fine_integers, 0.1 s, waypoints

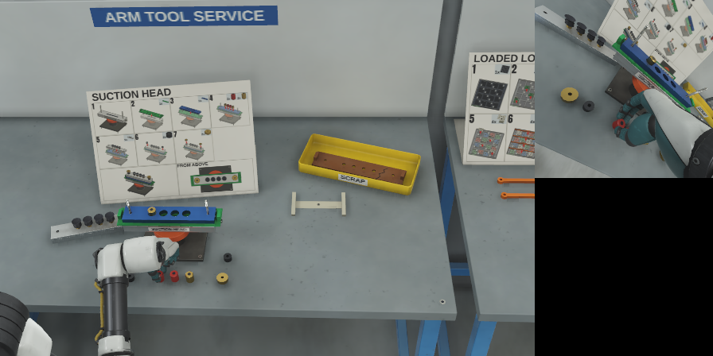R 448 -320 28, -1 0 -100, 100 -1 -1, 12, tips 16 33 125, 24 60 126, 6 60 126, -10 40 63, -21 39 57. Base. Camera -596 -686 1379, 71 6 -70, 4 -100 -5
44831,-31951,2817,-22303,-22044,72,1205,1562,3281,12460,2371,5989,12559,581,5984,12643,-981,3999,6299,-2077,3889,5675,0,0,0

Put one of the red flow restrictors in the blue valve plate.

44852,-31959,4787,-22304,-22044,70,0,1632,4364,12171,2303,5590,12450,600,5280,12315,-980,4001,5952,-2009,3914,5467,-9,81,-2
